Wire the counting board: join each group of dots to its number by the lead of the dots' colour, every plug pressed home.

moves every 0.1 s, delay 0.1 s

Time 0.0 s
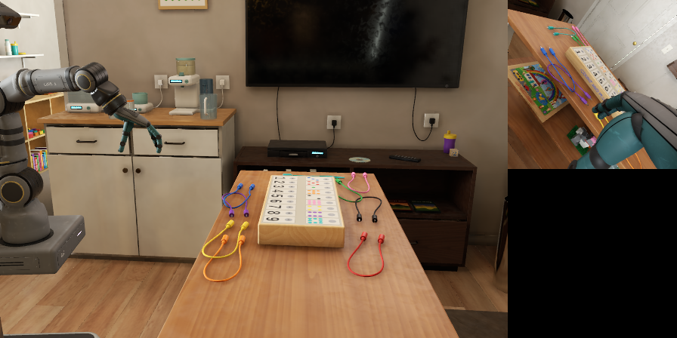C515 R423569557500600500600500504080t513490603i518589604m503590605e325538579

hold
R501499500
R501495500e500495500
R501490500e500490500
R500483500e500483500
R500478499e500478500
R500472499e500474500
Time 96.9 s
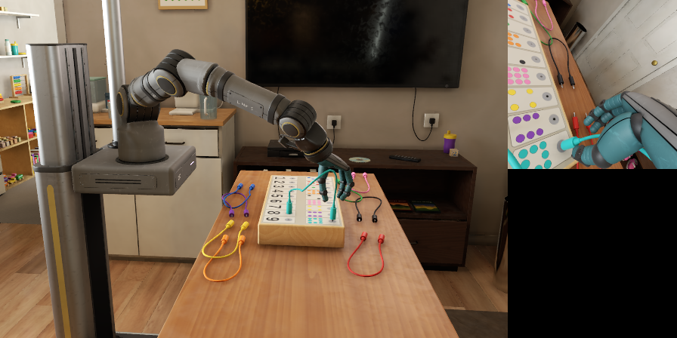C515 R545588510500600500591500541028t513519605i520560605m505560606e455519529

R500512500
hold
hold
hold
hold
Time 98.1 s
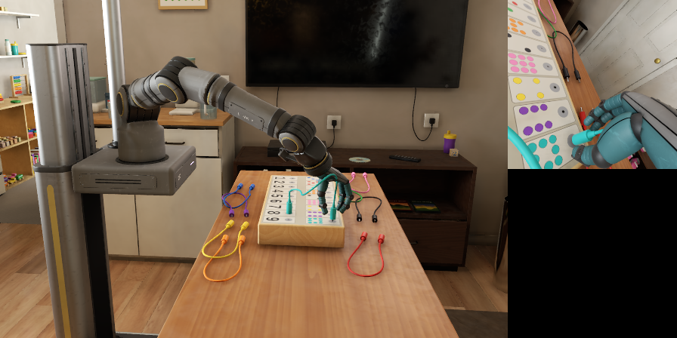C515 R545595510500600500591500541028t513519605i520560605m505560606e455522528

hold
Rt500506500i500496501m500494500
hold
Rt500506500i500495500m500494500
Rt500505500i500493500m500494500
Rt500505500i500493500m500494500
Rt500505500i500494500m500494500
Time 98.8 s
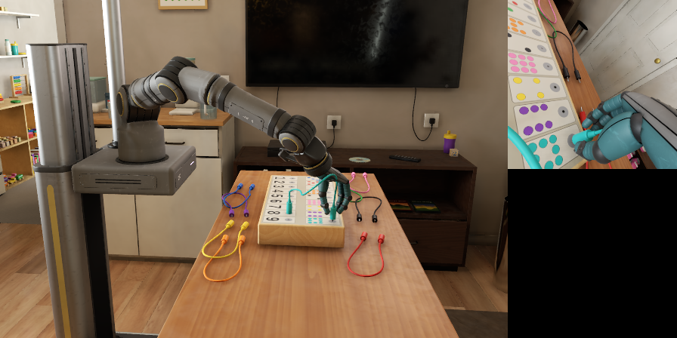C515 R545595510500600500591500541015t513525605i520554606m505553606e455522528

Rt500505499i500493499m500494499
Rt500500499i500493499m500499499
Rt500505498i500497499m500497498
Rt501513496i499496498m500494497
Rt501517495i498495498m500493497
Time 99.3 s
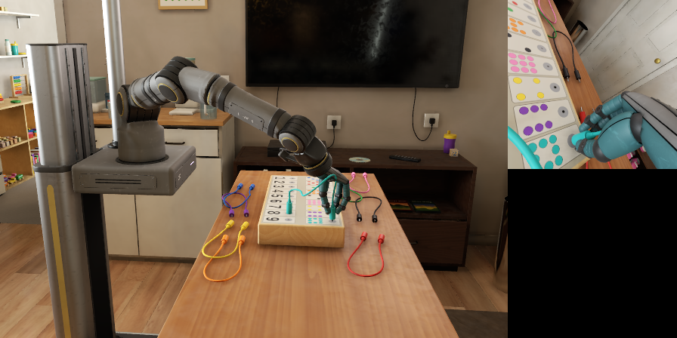C515 R545595510500600500591500541007t513527605i520547606m505548605e455522528

hold
Rt501514495i498493497m499493497
hold
hold
hold
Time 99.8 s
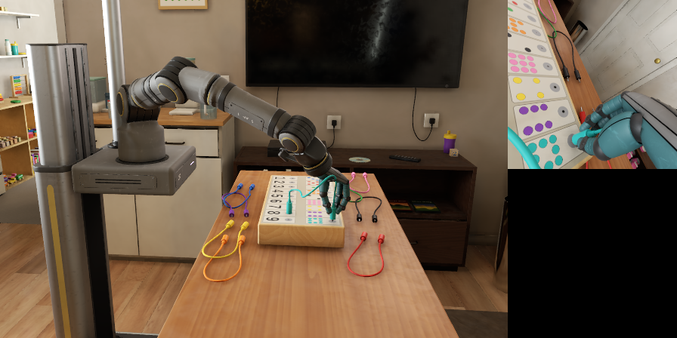C515 R545595510500600500591500541005t513530604i520548605m505548606e455522528

R500499501t502515495i498492497m500492496
Ri498491497m500491496
R499501502t502516494
R499503501
R499505501
R499507500t502518493i498490496m499490495
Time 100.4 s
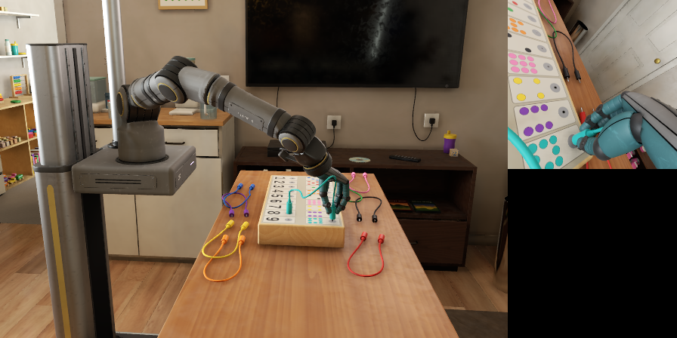C515 R545595510500600500591500541005t513530604i520548606m506548606e455522528

R499508500t502520492i498489496m499489495
R498509500t502522490i498488495m499488494
R498510501
R498511501
R498511501
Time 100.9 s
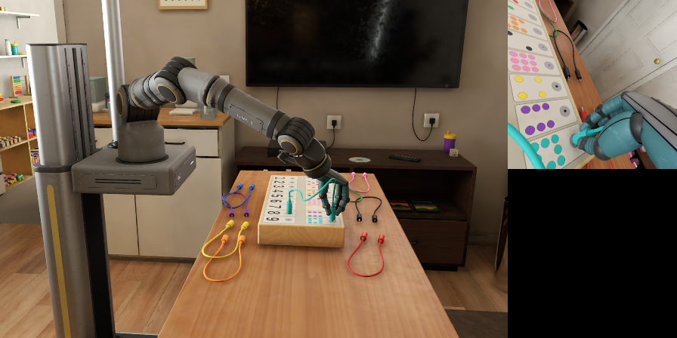C515 R545596510501600500591499541004t513531604i521547605m506548606e455523528

R498511500
hold
Rt505521491
hold
hold
R498505501t502511497i498494498m499493497
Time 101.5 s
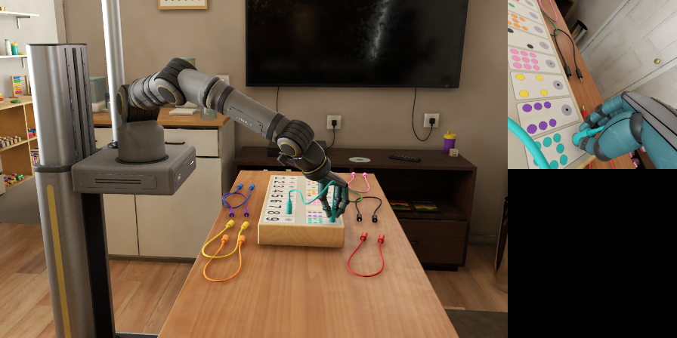C515 R545597510501600500591499541004t512531604i521547605m506549606e455523528

R498503501t499500500i500499500m500499500
R498501501t500499500i500501500m500501500
R499500500t500499500i500502500m500502500
R499498500t501498500i500502500m500502500
R499496500t501497500i500503500m500502500
R499489501t501492500i500509499m500509499
